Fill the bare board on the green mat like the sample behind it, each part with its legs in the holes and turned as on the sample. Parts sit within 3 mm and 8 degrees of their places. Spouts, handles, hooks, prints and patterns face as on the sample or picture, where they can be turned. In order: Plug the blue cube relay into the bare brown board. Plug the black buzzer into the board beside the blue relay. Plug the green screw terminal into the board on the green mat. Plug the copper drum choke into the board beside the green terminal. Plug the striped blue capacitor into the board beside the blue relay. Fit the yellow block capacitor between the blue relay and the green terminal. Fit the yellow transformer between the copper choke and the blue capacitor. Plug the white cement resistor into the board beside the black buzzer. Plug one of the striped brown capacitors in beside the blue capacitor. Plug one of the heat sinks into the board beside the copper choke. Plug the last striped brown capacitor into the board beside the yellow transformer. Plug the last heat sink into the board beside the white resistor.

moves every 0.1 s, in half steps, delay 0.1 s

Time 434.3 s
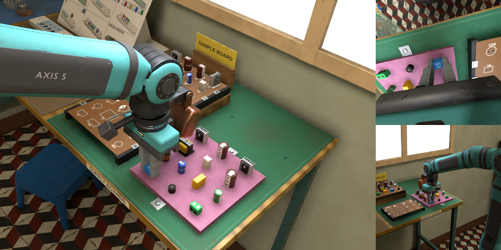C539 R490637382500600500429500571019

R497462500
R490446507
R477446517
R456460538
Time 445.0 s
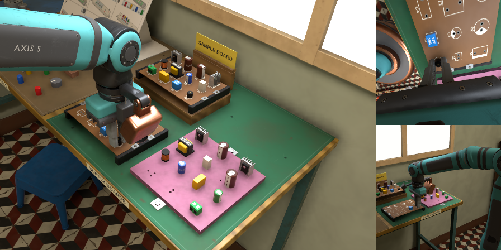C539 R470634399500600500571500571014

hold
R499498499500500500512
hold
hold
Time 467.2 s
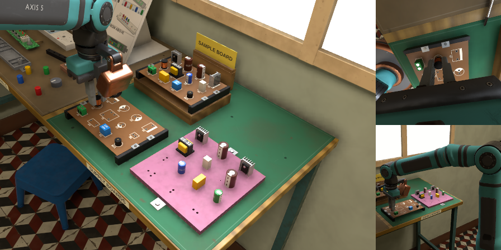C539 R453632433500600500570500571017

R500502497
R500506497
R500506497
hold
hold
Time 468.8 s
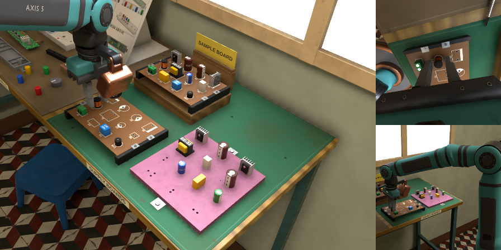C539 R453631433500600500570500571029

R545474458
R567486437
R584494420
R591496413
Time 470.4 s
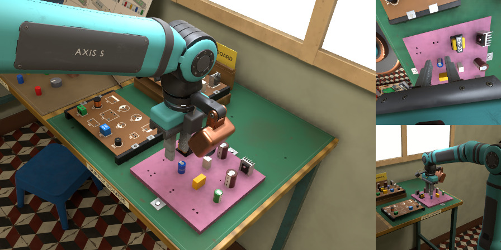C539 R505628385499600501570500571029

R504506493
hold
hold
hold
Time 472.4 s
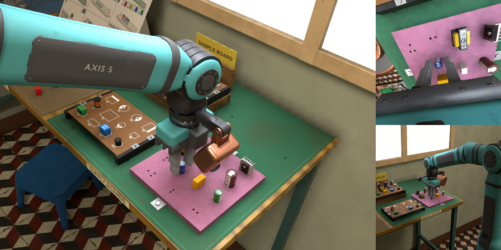C539 R505635384499600500570500571029

hold
hold
hold
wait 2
R499482499
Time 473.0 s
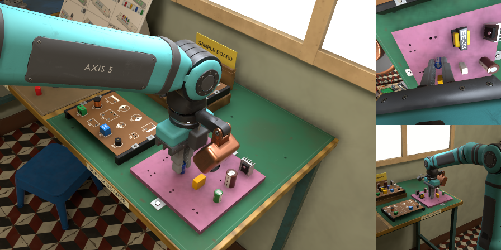C539 R506635383499600500570501571015

R497466500
R491454506501492499500
R482454515501480499500
R463466531500456500500
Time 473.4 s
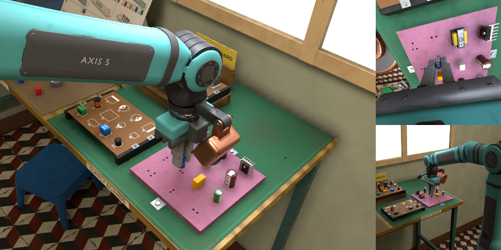C539 R504629384500600500567500574015

R445482547500434500500
R434494558500418500500
R427498563500410500500
R426498564500408500500
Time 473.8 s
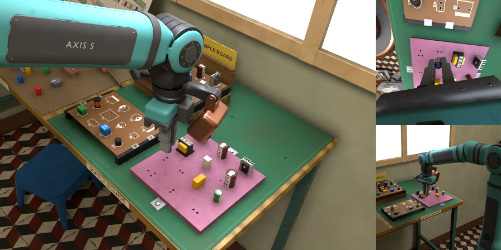C539 R495627393500600500530500595015

R424498564500408500500
R426498565502408502500
R426498564502408502500
R427498565502408502500
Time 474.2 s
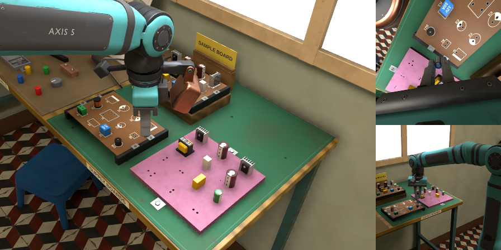C539 R482627405500600500476501597015

R429500563502412500500
R437504555502424501500
R451510541502440501500
R471514523502464501500
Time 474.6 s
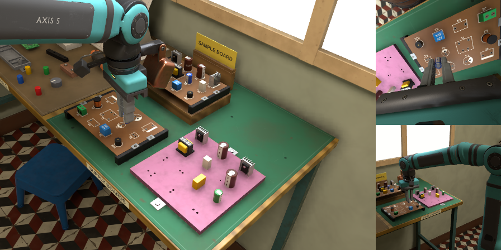C539 R471628414500600500435500576015

R486514509
R496508501500496500500
hold
hold
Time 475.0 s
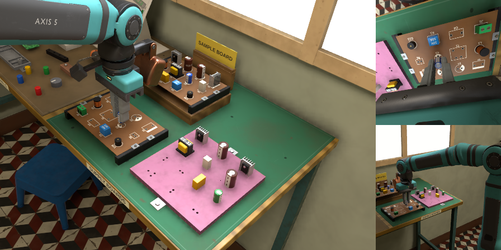C539 R470630416500600500429500571015

R499498499
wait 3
R499502499
R499504499
R499508499
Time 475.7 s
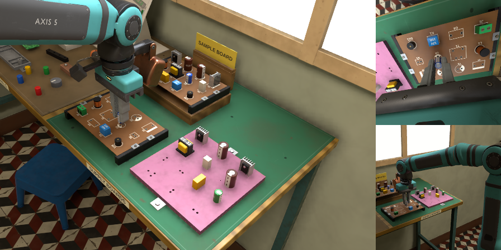C539 R470630416500600500429500571015

R500508497
R500510497
R500508497
hold
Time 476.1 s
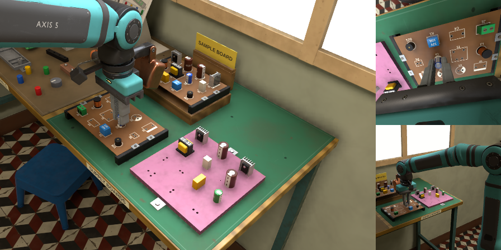C539 R470632416500600500429500571015

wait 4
R500500497
hold
hold
R500500497500500500512
hold
hold
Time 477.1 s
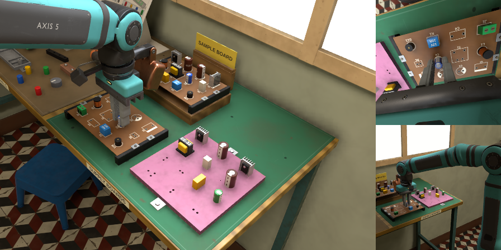C539 R470633416500600500429500571027

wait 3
R499486499
R499474499
R500464497
R507464493
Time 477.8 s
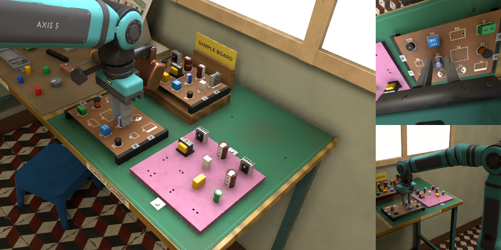C539 R470630416500600500429500571027

R527474476
R550486453
R572494431
R588498415
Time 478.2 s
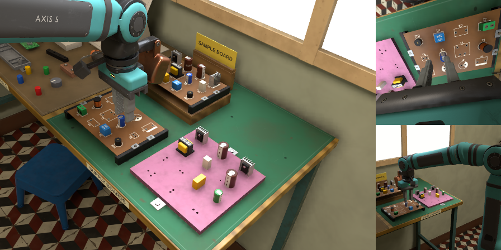C539 R475627411500600500429500571027

R596498410
R600498405
R600498405
R600498405
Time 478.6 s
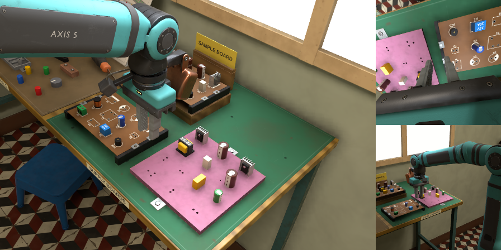C539 R491627396499600500429499571027

R600498405
R598500408
R583506422
R565514438
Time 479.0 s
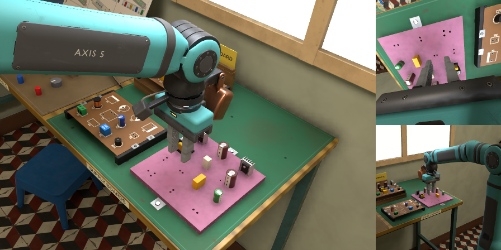C539 R508627381499600501429499571027

R538518462
R518518482
hold
hold
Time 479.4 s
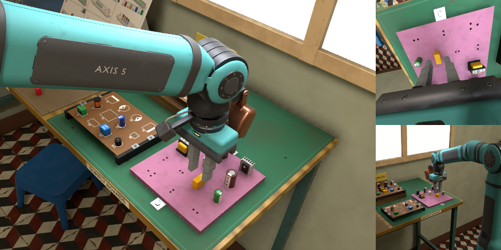C539 R515630374500600500429500571027

R499500499
hold
R499498499
hold
hold
hold
R497496500
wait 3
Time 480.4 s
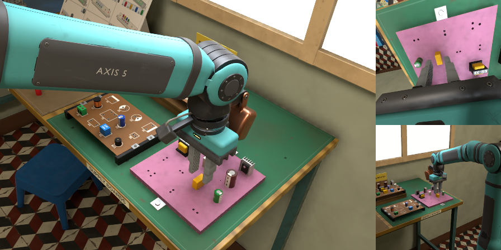C539 R515630374500600500429500571027

R497510500
R497522500
R497528500
R497524500
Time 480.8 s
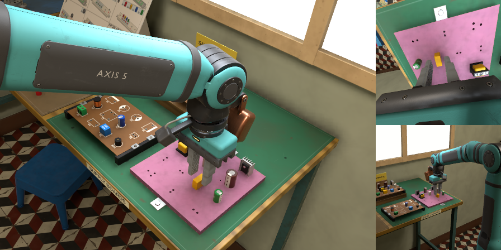C539 R515633375500600500429500571027

R499516499
R499508499
R499504499
hold
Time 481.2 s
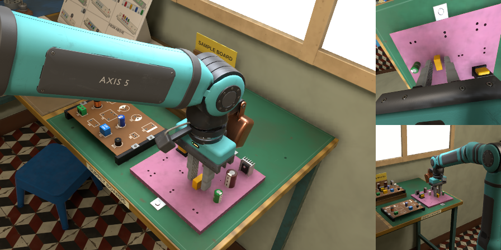C539 R515636374500600500429500571027

R497498500500500500473
hold
hold
R499498499
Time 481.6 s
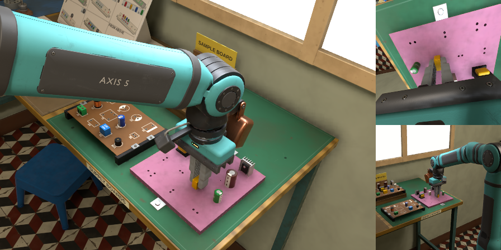C539 R514636375500600500429500571012

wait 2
R499480499
R497458500
R487434507500508500500
R473426518500520500500
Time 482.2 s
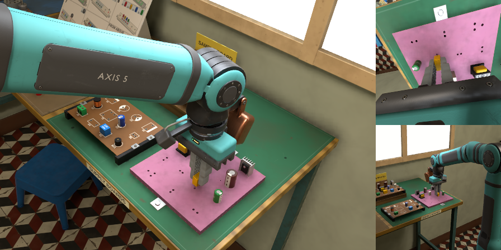C539 R514630375500600500430500571012

R444442537500540500500
R416466556500560500500
R395486569500576500500
R387496576500582500500
